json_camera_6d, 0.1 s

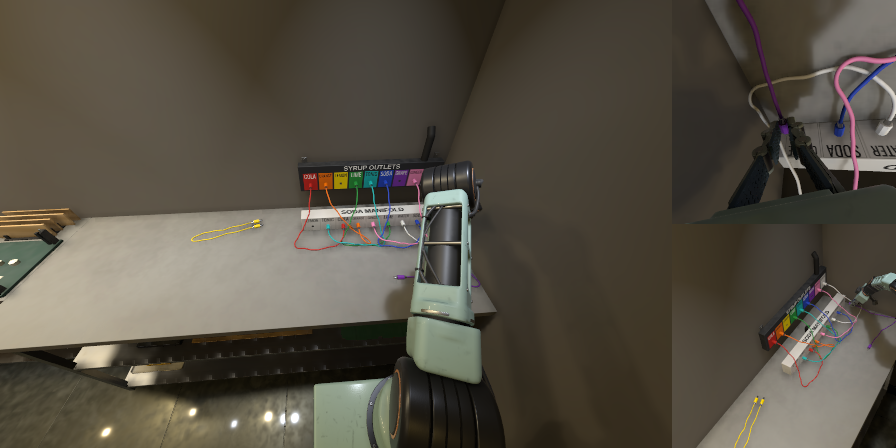R 476 3 995, 17 25 95, -97 22 12, 14. Base. Head -4 44. Camera 756, 0 -72 -69
{"arm": {"position": [0.476, 0.003, 0.995], "rotation": [0.180, 0.944, -0.275, -0.969, 0.219, 0.117], "gripper": 0.014}, "base": [0.000, 0.000, 0.000], "head": [-0.069, 0.767]}

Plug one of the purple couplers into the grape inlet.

{"arm": {"position": [0.471, 0.005, 1.010], "rotation": [0.182, 0.945, -0.271, -0.968, 0.220, 0.120], "gripper": 0.007}, "base": [0.000, 0.000, 0.000], "head": [-0.066, 0.769]}
